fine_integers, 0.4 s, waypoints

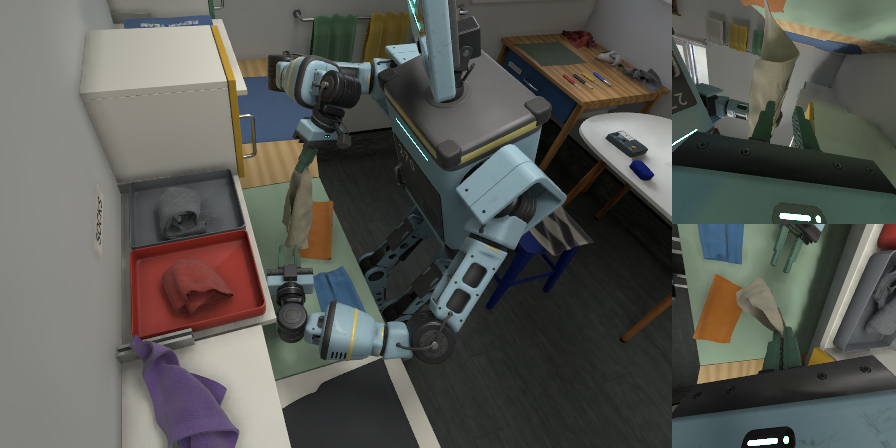R 415 -41 361, 40 7 -91, 83 39 40, 2. L 475 59 173, -24 -97 -3, 97 -25 0, 25. Base. Camera 657 667 1012, -30 -59 -75, -93 35 10
41521,-4063,36065,15312,23484,4077,187,47494,5889,17307,14116,10974,-13733,2546,0,0,0

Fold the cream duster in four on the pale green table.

41512,-4054,36077,15330,23474,4077,0,47447,4476,17175,14399,10398,-13324,2246,4,2,0
